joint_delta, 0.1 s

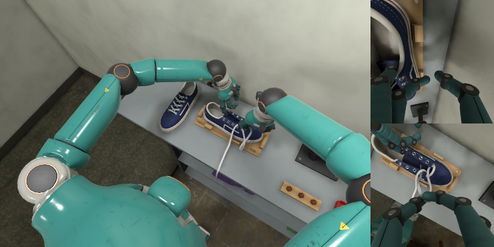R joints 113 47 -110 93 112 -55 116, 502 -94 952, 9 11 -99, 54 -84 -4, 14, tips 0 -17 146, 12 -8 134, -12 37 146. L joints 92 32 -91 62 -80 51 47, 613 23 879, 23 -28 -93, 97 2 23, 32, tips 0 13 146, 12 -61 150, -12 -11 147. Torso joints 484. Base. Camera 144 -131 1693, 31 31 -90, 54 -84 -10

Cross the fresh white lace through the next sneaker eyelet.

R491501500500479523457499t500501500i500499500m500501500 L499499500498500499499503t500500500i500491498m500499500 B500500500
